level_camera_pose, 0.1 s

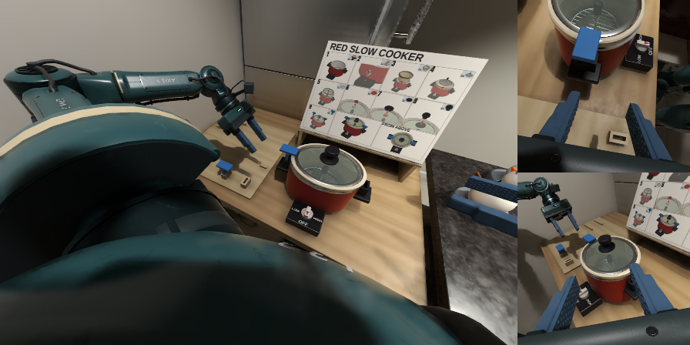R 329 223 153, -51 31 80, 84 0 54, 60. L -4 338 420, 61 72 -33, -47 0 -88, 55. Base. Head 50 49. Camera 504, 0 75 66, 100 0 0
R582556288449531580584500554060 L499585355561572467453500412055 B500500500 E500500

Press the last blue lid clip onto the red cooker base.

L487589356556577470453500412055
